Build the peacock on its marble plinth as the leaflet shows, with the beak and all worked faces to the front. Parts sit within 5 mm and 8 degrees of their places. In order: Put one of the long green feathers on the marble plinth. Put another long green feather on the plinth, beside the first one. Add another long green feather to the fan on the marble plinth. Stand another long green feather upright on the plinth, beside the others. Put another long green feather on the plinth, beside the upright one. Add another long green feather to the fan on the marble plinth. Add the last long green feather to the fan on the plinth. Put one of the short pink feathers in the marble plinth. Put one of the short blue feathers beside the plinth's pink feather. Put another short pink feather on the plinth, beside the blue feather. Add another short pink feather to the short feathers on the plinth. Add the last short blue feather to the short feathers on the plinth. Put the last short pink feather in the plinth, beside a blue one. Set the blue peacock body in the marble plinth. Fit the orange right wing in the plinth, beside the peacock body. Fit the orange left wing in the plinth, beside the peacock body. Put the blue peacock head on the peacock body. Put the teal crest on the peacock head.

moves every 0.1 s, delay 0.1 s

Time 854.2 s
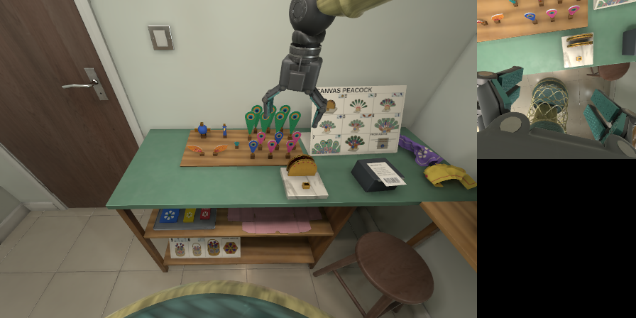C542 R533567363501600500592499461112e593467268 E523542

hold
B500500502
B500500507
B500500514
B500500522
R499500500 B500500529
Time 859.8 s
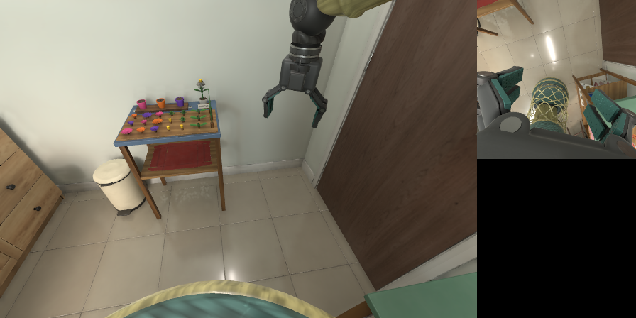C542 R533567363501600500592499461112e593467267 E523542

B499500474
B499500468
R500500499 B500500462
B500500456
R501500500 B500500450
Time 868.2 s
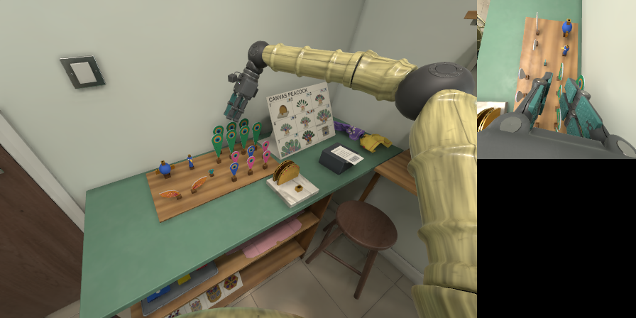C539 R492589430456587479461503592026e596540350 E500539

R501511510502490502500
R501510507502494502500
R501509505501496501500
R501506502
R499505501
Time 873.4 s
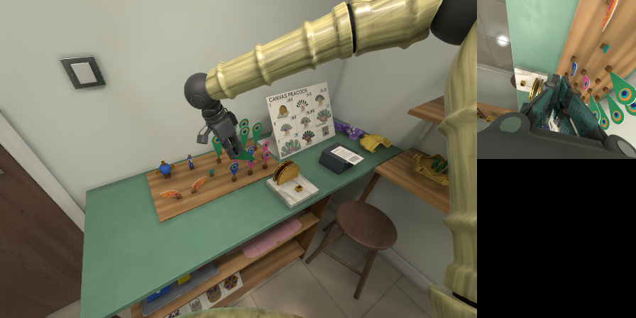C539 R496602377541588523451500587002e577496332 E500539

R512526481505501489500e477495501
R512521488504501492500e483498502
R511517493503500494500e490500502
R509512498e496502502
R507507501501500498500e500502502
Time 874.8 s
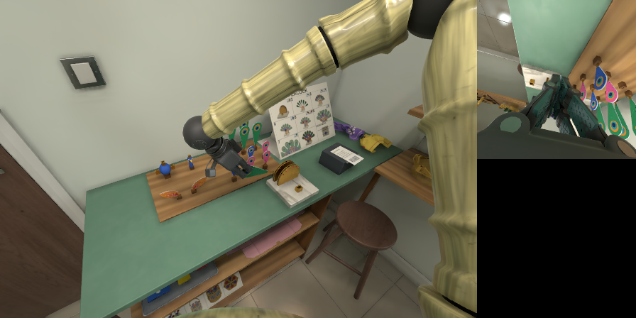C539 R503612373552581528452501588002e570496333 E500539

hold
R502501502
R503502503500499500500
R503503504
R503502503501499500500
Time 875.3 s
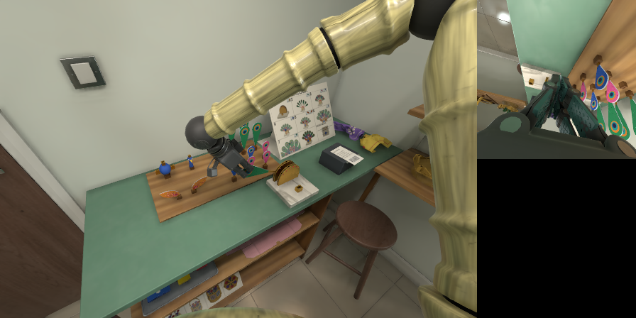C539 R505613374551581528451501587002e570496334 E500539

R502501502
R502501501
hold
hold
hold
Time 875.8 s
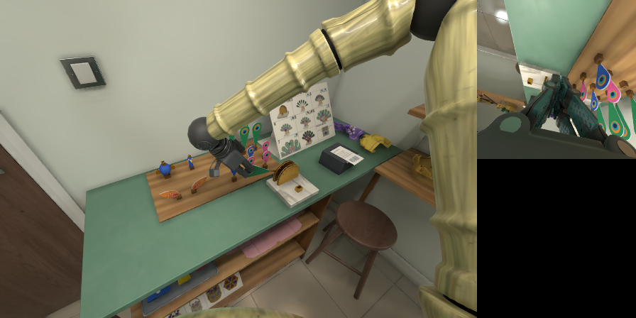C539 R506614375551581529450500587002e571496333 E500539

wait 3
R500501499
R501501499
R503502501
R505503503
R507503504
R508504505
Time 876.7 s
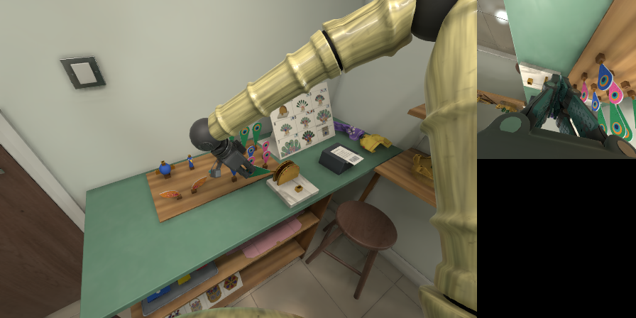C539 R507615375551581529450500587002e572497334 E500539

R508504505
R508504504e508505502
R506502503e507504502
R503501502
hold
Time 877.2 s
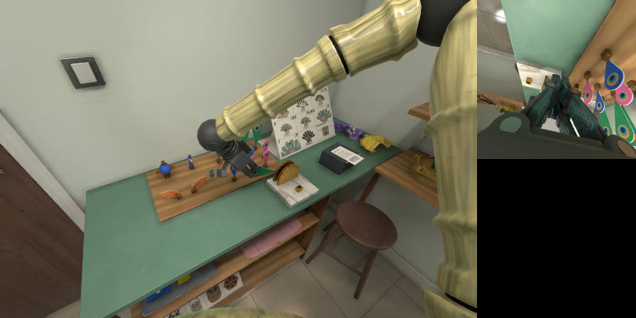C539 R511617377551581529450500587002e576499334 E500539

R502501501
hold
hold
R502501501500500500510
R502501501500500500507
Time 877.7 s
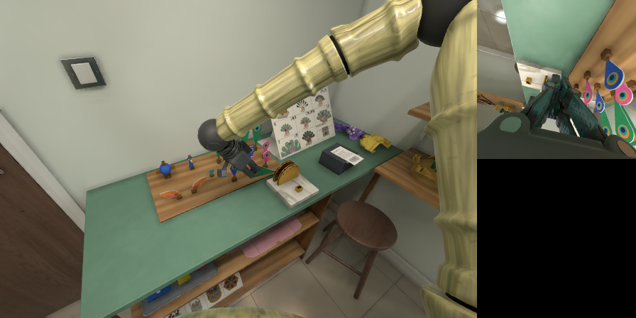C539 R511617378550581529450500587007e576499334 E500539

hold
hold
hold
R499500500
hold
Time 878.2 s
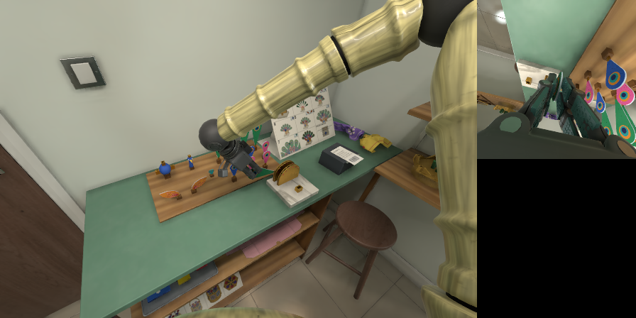C539 R511617378551581529450500587013e576499334 E500539

hold
hold
R499499499
R497498498
R492496496
R488494493
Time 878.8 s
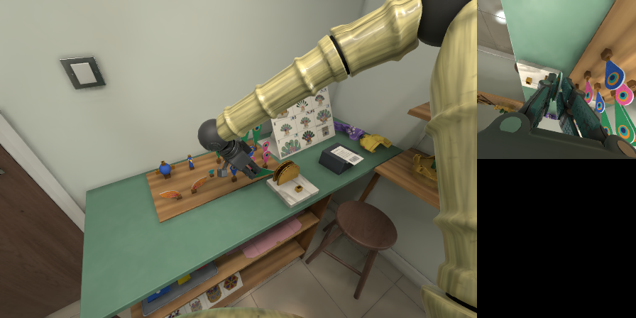C539 R510616377551581529450500587013e574498334 E500539

R484491490
R480489489e487495498
R477488490499500501500e488497499
R476487492498500503500e491497499
R477485498497500505500e498499499
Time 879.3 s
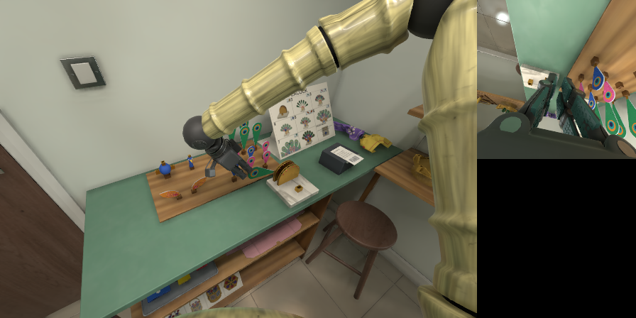C539 R500611372550582528450500587013e568495333 E500539

R480484504496500507500e506503501
R484486512495501510500e515508504
R486487520493500512513e521513507
R488488527492500514500e526519509
R490489532491500516500e528523511
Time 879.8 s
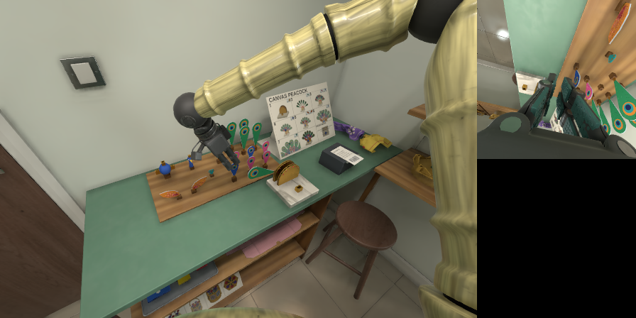C539 R490603378535592519451500587023e576500336 E500539

R491491534491500516500e527526513
R490492535491500517500e523529514
R489493535491500517500e520531514
R491493535492500517500e517531513
R491493535492500517500e513532514
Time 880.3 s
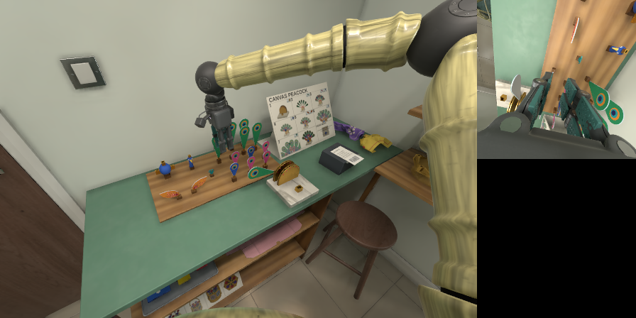C539 R484598397505600502451501587026e587516343 E500539

R490493534491500517500e509534515
R490494534491500517500e505533515
R490495533492500516500e501533514
R490497530493500514500
R491501526493500513500
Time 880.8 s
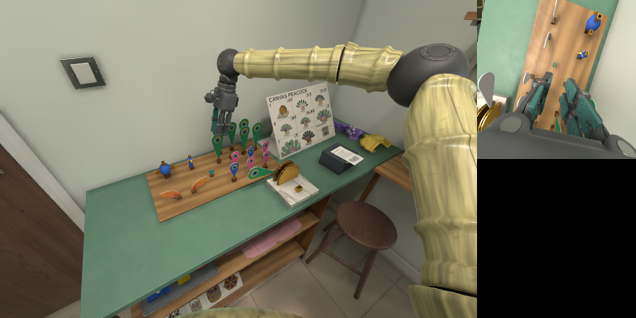C539 R479594415475596486451500587026e588533351 E500539

R493503521495500511500
R496505516496500508500
R497506510497500505500
R497507506499500503500
R498505503500500502500
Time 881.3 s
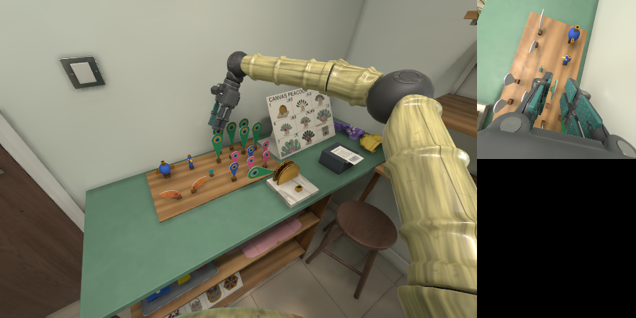C539 R476596424461589477450501587026e586542354 E500539

R500503501
hold
hold
hold
R500501500
R500503500
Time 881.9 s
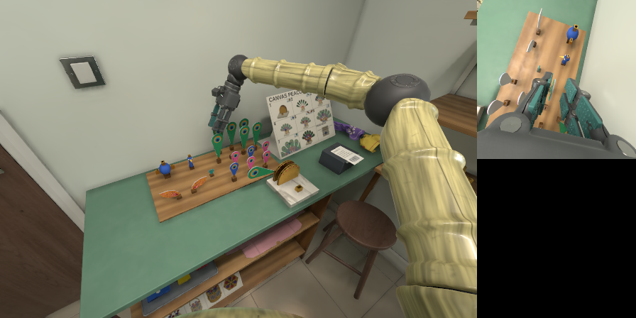C539 R476597425460589477450500587026e586543355 E500539

R500508500
R500512500
R500517500e503511502
R500520500
R500519500
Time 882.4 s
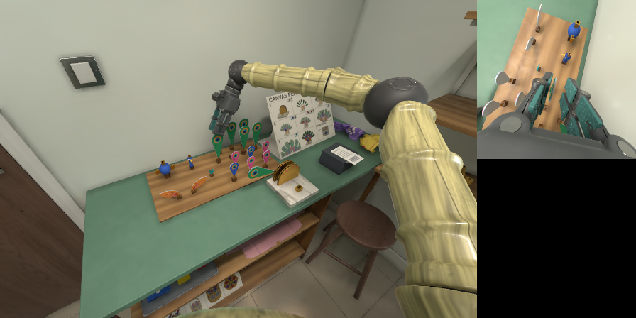C539 R476604425460589477450500587026e587547356 E500539

R500514500
R500509499
R500505500
R500502500
hold
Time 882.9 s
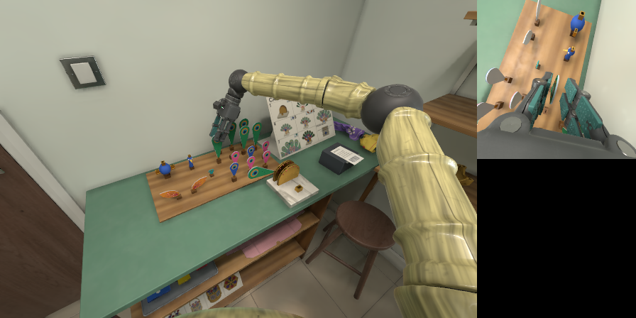C539 R476610425460589477450500587026e587549356 E500539

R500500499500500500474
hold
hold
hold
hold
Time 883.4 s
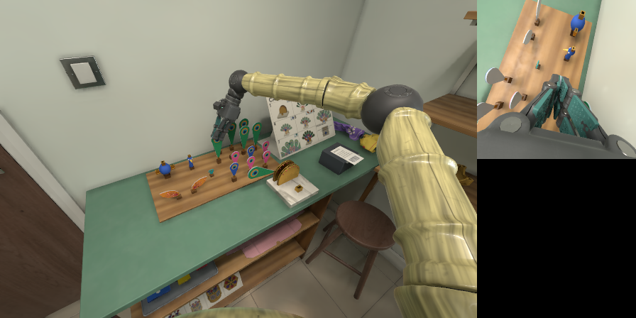C539 R476610425460589477450500587002e587549356 E500539

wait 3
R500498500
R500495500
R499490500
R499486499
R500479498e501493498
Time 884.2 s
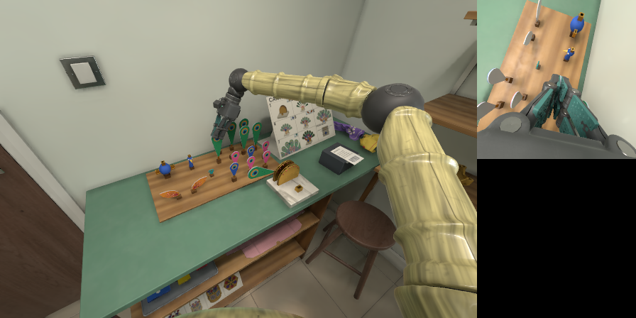C539 R476607425460589477450500587004e587547355 E500539

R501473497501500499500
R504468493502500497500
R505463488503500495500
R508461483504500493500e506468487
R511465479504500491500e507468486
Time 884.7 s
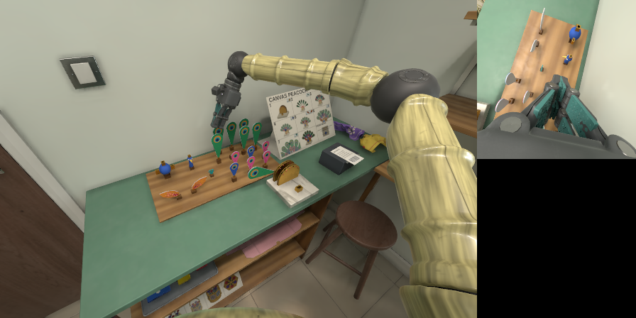C539 R478590421465592481451499587000e589535351 E500539

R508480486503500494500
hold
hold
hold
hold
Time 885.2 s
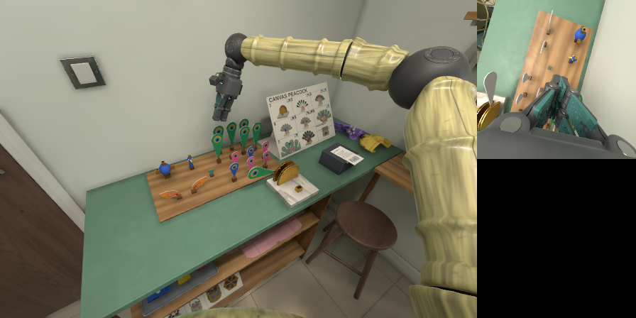C539 R481584416471594484451499587000e591530348 E500539

R499501500500500500526
R498504503499500501500
R497507506498500503500
R495510508498500504500
R494513510498500504500
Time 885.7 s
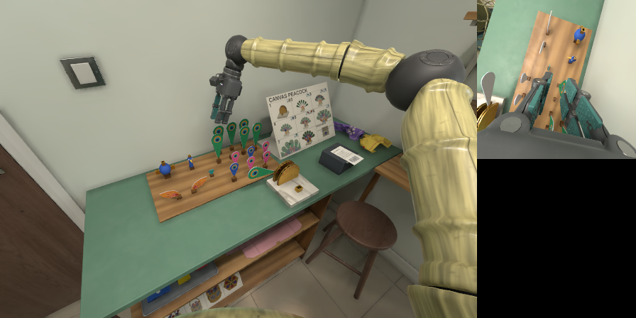C539 R480586418468593482451500587026e590533350 E500539

R493516510498500504500
R493518510498500504500
R494517510498500504500
R496515507498500504500
R497511505499500503500
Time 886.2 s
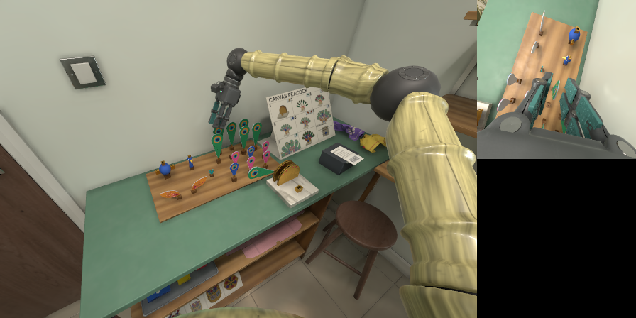C539 R476595423462590478450500587026e587541354 E500539

R499507502e500509503
R499503501
R500501500
hold
hold
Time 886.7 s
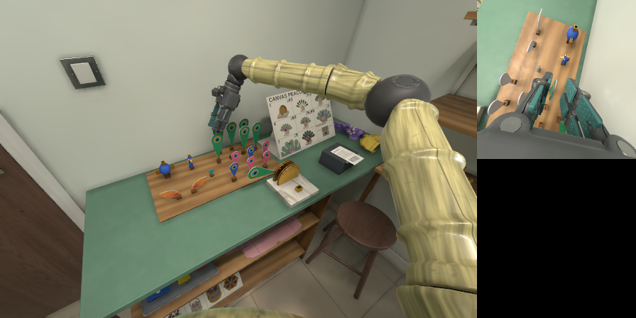C539 R476597424460589478450499587026e587544355 E500539

hold
R499501500
R499503500
R500508500
R501512500
R500516500
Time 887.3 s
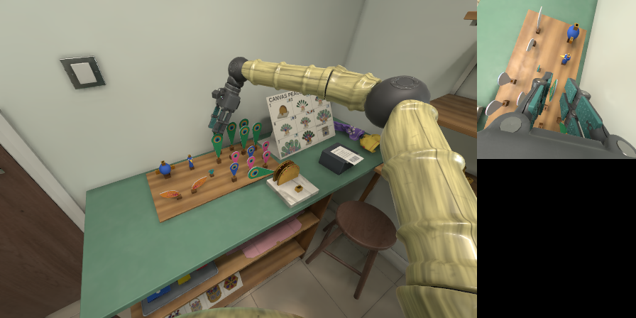C539 R476601425460589478450499587026e587545355 E500539

R500519500
R500518500
R500514500
R500509499
R500505499
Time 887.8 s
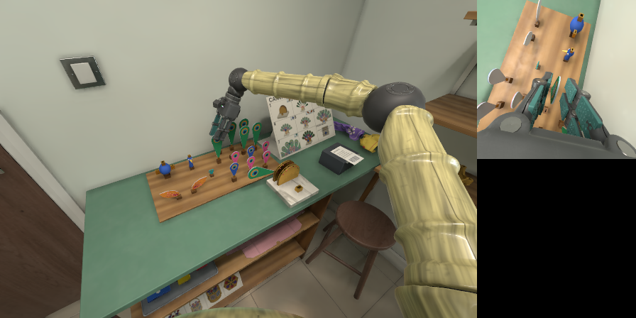C539 R476609424460589478450499587026e588548356 E500539

hold
hold
R500500500500500500474
Re501504501
hold
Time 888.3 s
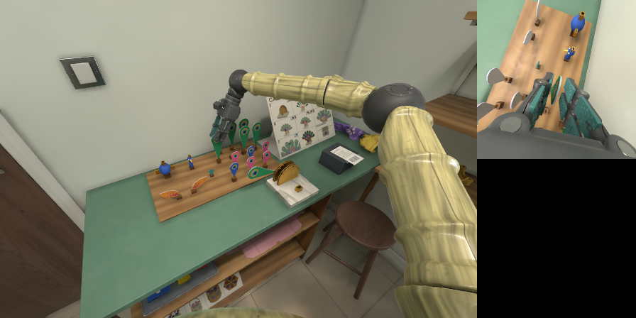C539 R476610425460589478450499587003e588549356 E500539

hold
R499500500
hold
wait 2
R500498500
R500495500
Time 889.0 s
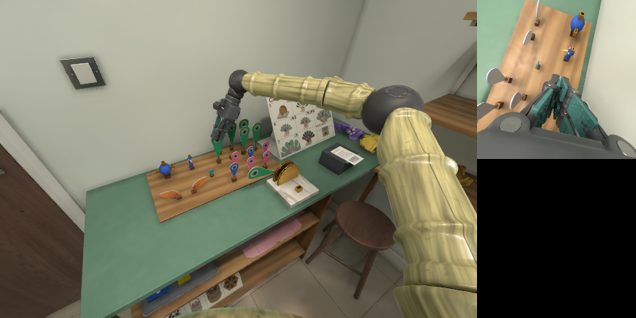C539 R476610425460589478450499587002e588549356 E500539

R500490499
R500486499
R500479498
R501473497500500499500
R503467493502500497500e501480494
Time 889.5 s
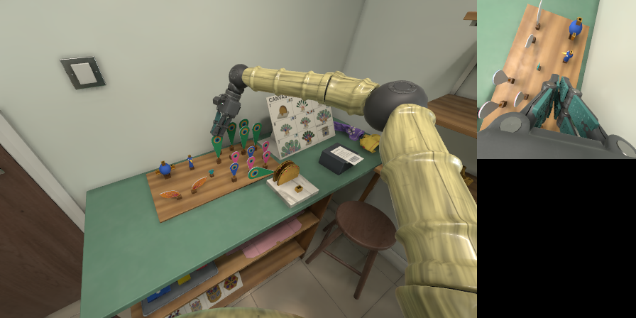C539 R476602424460589478450499587004e588544354 E500539

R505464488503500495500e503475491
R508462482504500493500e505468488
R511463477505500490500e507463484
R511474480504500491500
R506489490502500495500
